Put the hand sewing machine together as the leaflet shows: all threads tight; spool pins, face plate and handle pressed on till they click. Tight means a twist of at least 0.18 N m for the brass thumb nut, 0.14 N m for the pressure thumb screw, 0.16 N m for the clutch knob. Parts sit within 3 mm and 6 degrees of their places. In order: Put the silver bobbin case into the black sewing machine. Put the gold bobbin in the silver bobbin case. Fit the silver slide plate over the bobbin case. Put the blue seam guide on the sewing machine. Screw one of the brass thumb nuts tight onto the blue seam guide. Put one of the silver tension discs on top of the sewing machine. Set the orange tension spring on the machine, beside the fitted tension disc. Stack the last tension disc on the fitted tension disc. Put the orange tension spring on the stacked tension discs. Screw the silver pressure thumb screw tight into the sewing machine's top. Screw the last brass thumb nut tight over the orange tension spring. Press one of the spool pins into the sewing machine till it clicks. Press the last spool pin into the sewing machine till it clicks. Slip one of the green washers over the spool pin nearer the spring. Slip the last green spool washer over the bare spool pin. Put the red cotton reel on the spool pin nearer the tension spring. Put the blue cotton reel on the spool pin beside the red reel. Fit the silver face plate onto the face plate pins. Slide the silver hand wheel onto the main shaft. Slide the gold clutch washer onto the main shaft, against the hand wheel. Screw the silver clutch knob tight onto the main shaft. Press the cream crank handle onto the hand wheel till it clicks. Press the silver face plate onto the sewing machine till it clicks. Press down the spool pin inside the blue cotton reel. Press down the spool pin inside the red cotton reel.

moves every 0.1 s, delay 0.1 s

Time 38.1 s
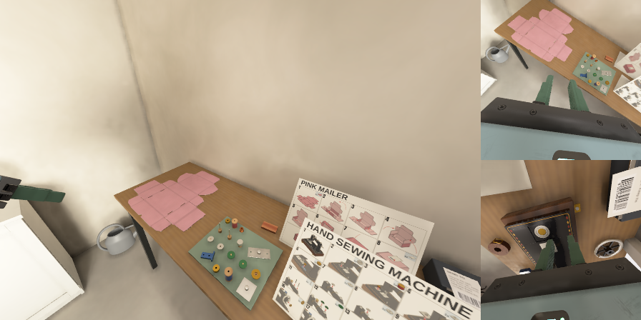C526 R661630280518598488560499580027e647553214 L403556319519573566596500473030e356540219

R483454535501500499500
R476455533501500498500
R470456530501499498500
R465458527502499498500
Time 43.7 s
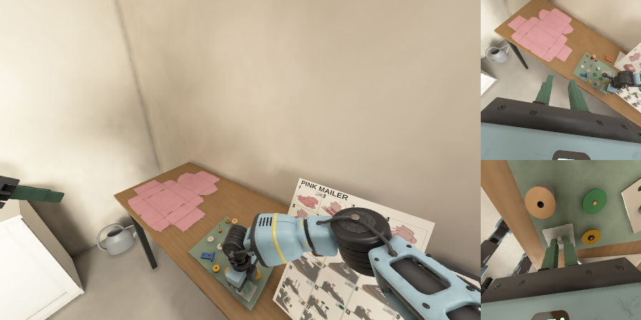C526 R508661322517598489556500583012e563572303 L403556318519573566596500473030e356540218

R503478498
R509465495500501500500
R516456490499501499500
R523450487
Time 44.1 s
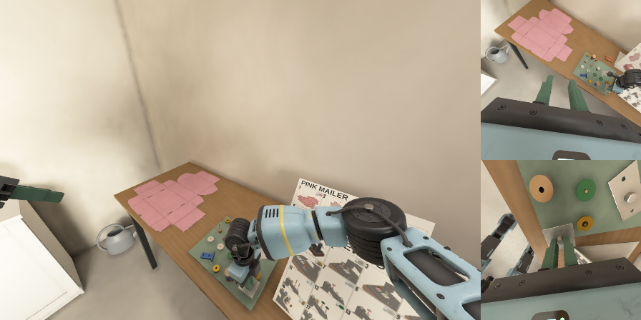C526 R512646320517598489556500583012e571562305 L403556318519573566596500473030e356540218

R528448485
R532448485500501499500
R535448486500501498500
R537449486
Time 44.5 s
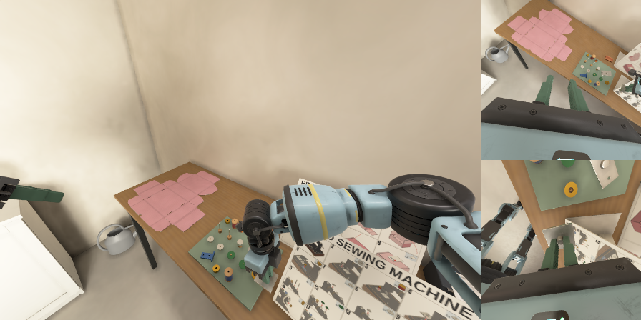C526 R525623313518598490557498582012e587547302 L403556318519573566596500473030e356540218

R538451487499501498500e538468482
R541452488499501498500e537469479
R543454489499500498500
R546457489499500498500
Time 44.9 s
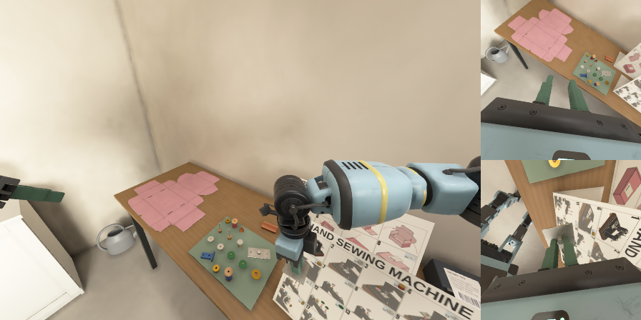C526 R543602308520597489557497582012e605534292 L403556318519573566596499473030e356540218

R547458490500501498500
R550461491500501498500
R552464493
R555468494500500498500e536496459
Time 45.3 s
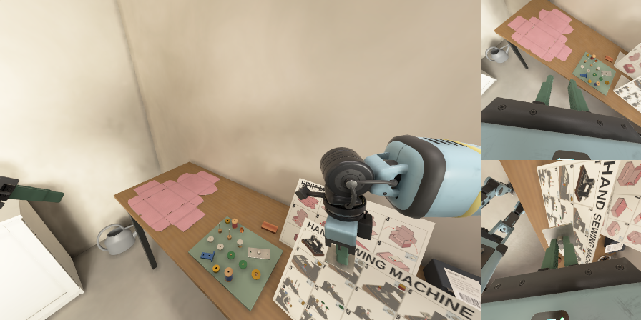C526 R565585304522597490558495581012e623530277 L403556318519573566596500473030e356540218

R558472495e533500458
R559478496499501499500e531508459
R562484498499501499500e528513460
R563490499e524515461
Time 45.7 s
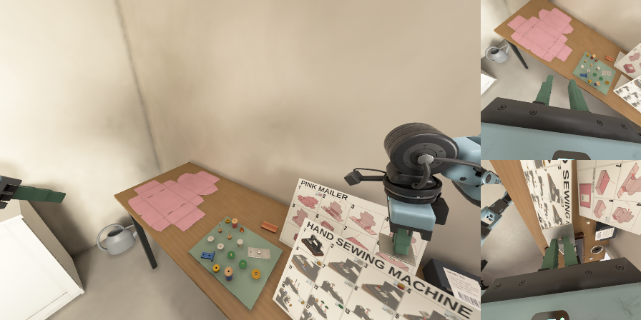C526 R591575303523597490558495581012e636533259 L403556319519573566596499473030e356540219

R563497499e520518464
R564505500500501500500e517522466
R562512500e514520467
R560521500500500500500
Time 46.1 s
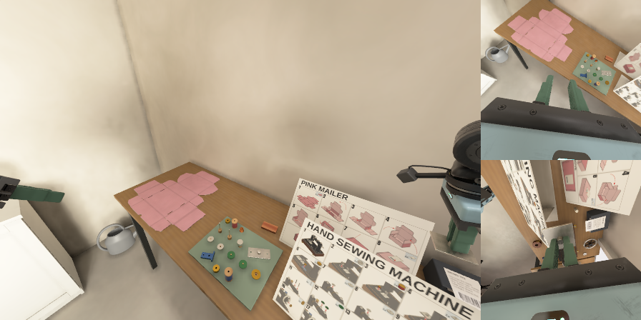C526 R615576302522597490559495580012e643539246 L403556318519573566596500473030e356540218

R557528499499500501500
R553535497
R549541495500500501500
R544546491
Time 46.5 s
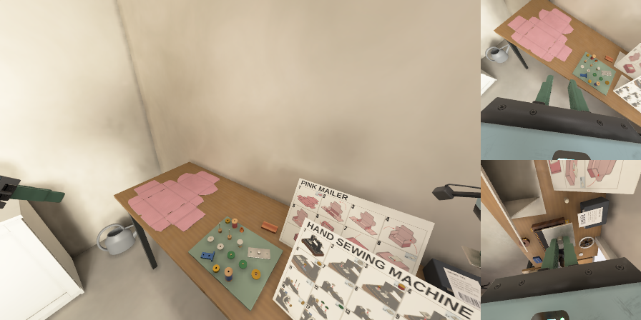C526 R641592300520597489560497580012e647549232 L403556318519573566596500473030e356540218

R539549488500500501500
R532552483
R527554479500501501500
R520554473500500501500
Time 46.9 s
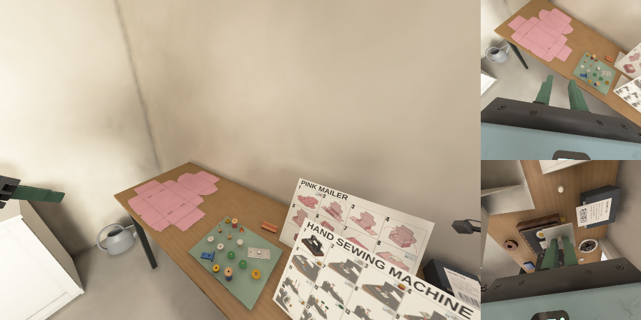C526 R656614293518598488560498580012e648555223 L403556318519573566596500473030e356540218

R514552468500500501500e498511474
R507549462500500501500e498512470
R502545458500500501500e497512469
R497536460500500501500e495509469
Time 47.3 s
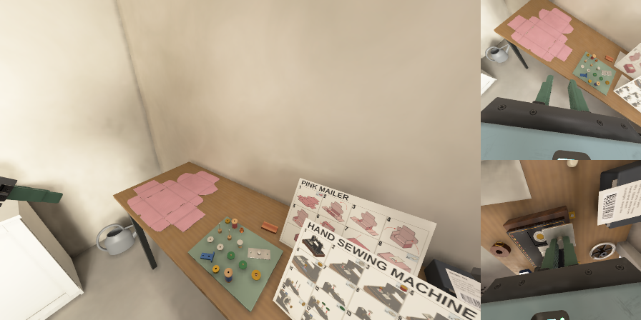C526 R659636277517598488560499580012e646560210 L403556318519573566596500473030e356540218

R494529464
R494522471
R495513482
R497507490e499496495
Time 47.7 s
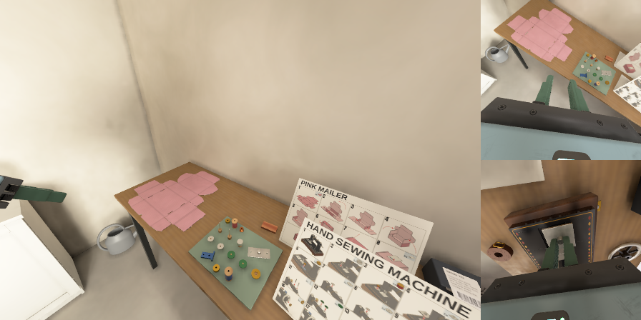C526 R657646265517598488560500580012e644562201 L403556319519573566596500473030e356540219

Re500495499
R500500500
hold
hold
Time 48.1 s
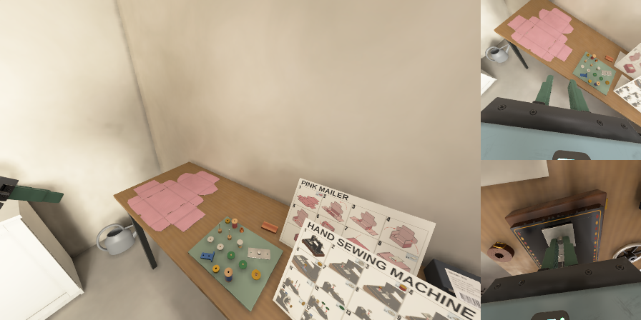C526 R657646263516598488560500580012e644560200 L403555318519573566596500473030e356540218

hold
R500501499
R500503499501500501500
R500505499
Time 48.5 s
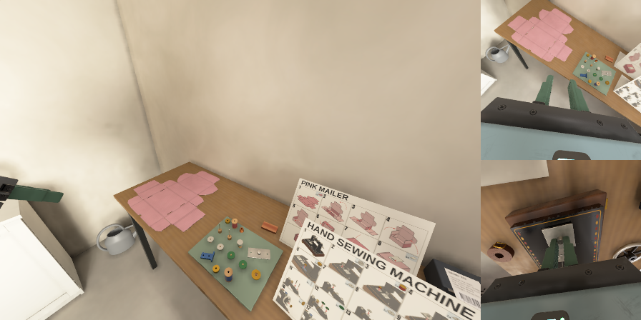C526 R657647263516598488560500580012e644560200 L403556318519573566596500473030e356540218

R500505499
R500503500
hold
hold
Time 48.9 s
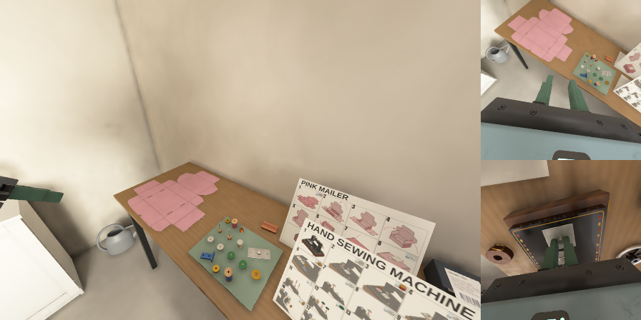C526 R657649263516598489560500580012e644560200 L403556318519573566596500473030e356540218

R500500500500500500510 L508513505497500500535
R500498501500500500506 L518527510493499501500
R500492506501501500500 L526539515490499502500
R501485513503502500500 L530547517489499502500
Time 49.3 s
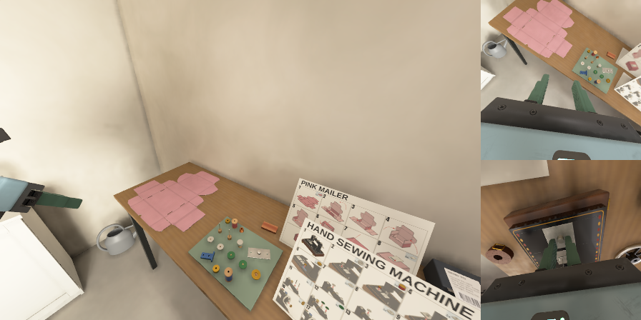C526 R657647264515598489561499579018e644560201 L410566322517579559596499474060e355549232

R503483521506504501500 L532551518487499502500e513547563
R504482530508506503512 L532551517486499503500
R505476538511507505500 L533550517486498503500
R505469543513509506500e502502510 L533552517485498503500
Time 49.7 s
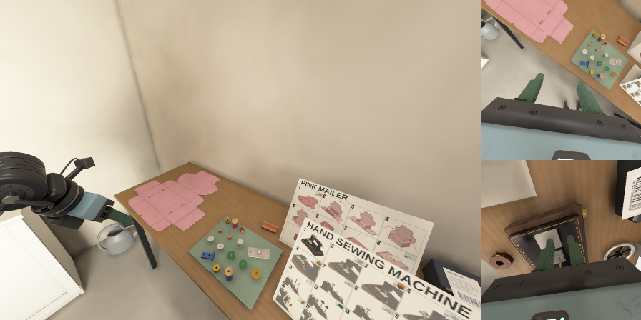C526 R658640275512599498566494575030e645560203 L422586329514589544597497476065e360564254

R502458542515511507500e500506503 L532550516485499503500
R497450538517513509500 L531550516485498503500
R491445530518514512500 L531550515485498503500
R486442524519514513500 L531548516486499503500
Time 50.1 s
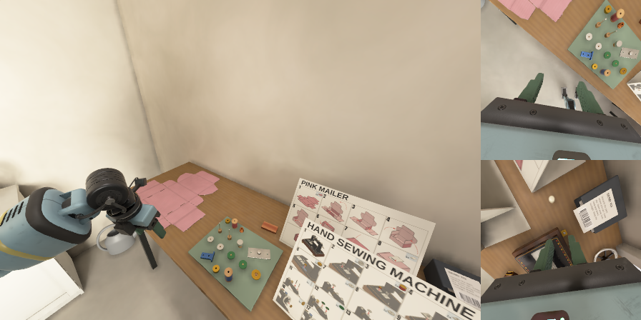C526 R657617293499597524581486556030e645561204 L439611336507598520598497479065e379581277

R480443519518514513500e496510487 L532549516486498503500
R473443516517513514500e496511489 L533549516486498503500
R468444513516512514500e496511490 L533549517487499503500
R465448511514511513500e497509494 L533549516488499503500
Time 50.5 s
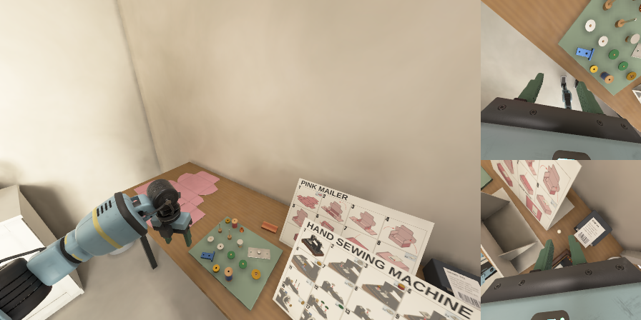C526 R646592301488586550593492535030e643565199 L453633344502600498598498482065e399589289

R462452511512509510500 L531545516489498503500
R461455511510507508500 L529542515490498503500
R458457512507505507500 L523535513493499502500e549499512
R455461513505503505500e507489521 L516530508495500501500
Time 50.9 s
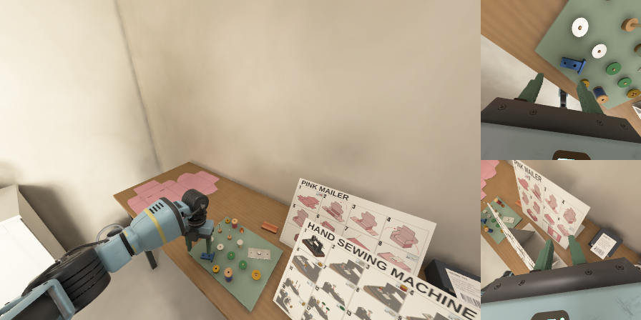C526 R629571305485575564597500524030e644564201 L466651349497598482599500484065e422592297

R453463514e508485529 L508517505497500500500
R453468515 L502509501
R459474513 L500499502501499500500
R469484510
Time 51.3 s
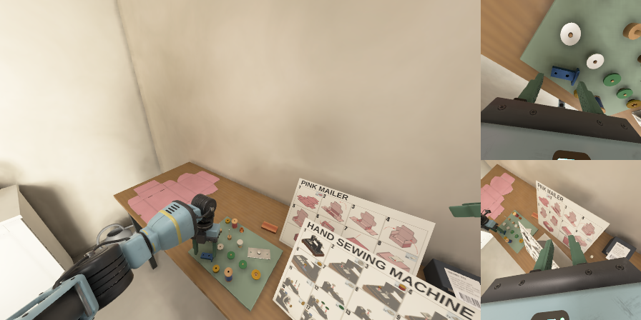C526 R609557311484574566597500522030e647556215 L468656351497598479599500485065e428592298

R484492506501500500500
R495498502 L500500500
R500500500500500500500
hold
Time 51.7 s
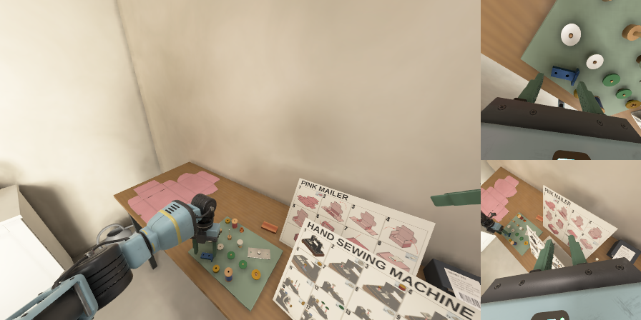C526 R605555313485573566598500522030e647553219 L468656351497598479599500485065e428592298

L500501500
L502504501500501500500
L504509503500502500500
L504510503
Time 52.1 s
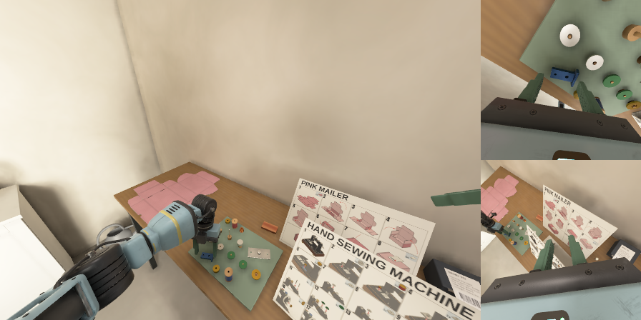C526 R605555313485573566597500522030e648553219 L469658351497598479599500484065e430592298

L502510501
L501508500
L500505500
hold
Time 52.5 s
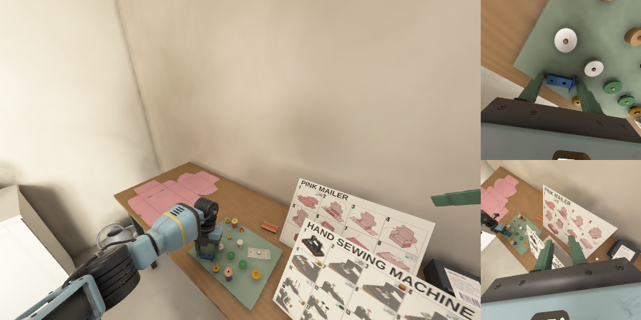C526 R605555313485573566597500522030e648553219 L469661352496598479599500483065e432593298

hold
L500500500500500500480
hold
hold
